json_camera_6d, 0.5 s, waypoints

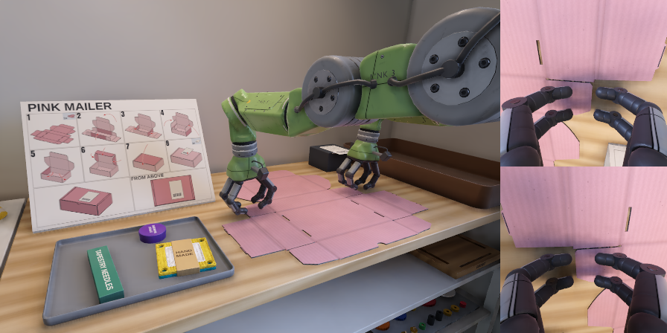R 323 67 971, -14 96 25, -87 0 -49, 29, tips 18 -23 131, 18 23 130, -18 23 130, -18 -23 130. L -1 107 805, 7 93 36, -88 23 -42, 30, tips 18 23 131, 18 -23 131, -18 -23 131, -18 23 131. Base. Camera 353, 3 -96 -29
{"right": {"position": [0.323, 0.067, 0.971], "rotation": [0.467, 0.288, -0.836, -0.873, -0.003, -0.489], "gripper": 0.029, "thumb": [0.018, -0.023, 0.131], "index": [0.018, 0.023, 0.130], "middle": [-0.018, 0.023, 0.130], "ring": [-0.018, -0.023, 0.130]}, "left": {"position": [-0.001, 0.107, 0.805], "rotation": [0.470, 0.289, -0.834, -0.880, 0.232, -0.415], "gripper": 0.030, "thumb": [0.018, 0.023, 0.131], "index": [0.018, -0.023, 0.131], "middle": [-0.018, -0.023, 0.131], "ring": [-0.018, 0.023, 0.131]}, "base": [0.000, 0.000, 0.000]}

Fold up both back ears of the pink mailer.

{"right": {"position": [0.323, 0.071, 0.973], "rotation": [0.457, 0.299, -0.838, -0.876, -0.012, -0.482], "gripper": 0.029, "thumb": [0.018, -0.023, 0.130], "index": [0.018, 0.023, 0.130], "middle": [-0.018, 0.023, 0.130], "ring": [-0.018, -0.023, 0.130]}, "left": {"position": [-0.001, 0.112, 0.806], "rotation": [0.464, 0.300, -0.833, -0.883, 0.234, -0.407], "gripper": 0.030, "thumb": [0.018, 0.023, 0.130], "index": [0.018, -0.023, 0.131], "middle": [-0.018, -0.023, 0.131], "ring": [-0.018, 0.023, 0.131]}, "base": [0.000, 0.000, 0.000]}
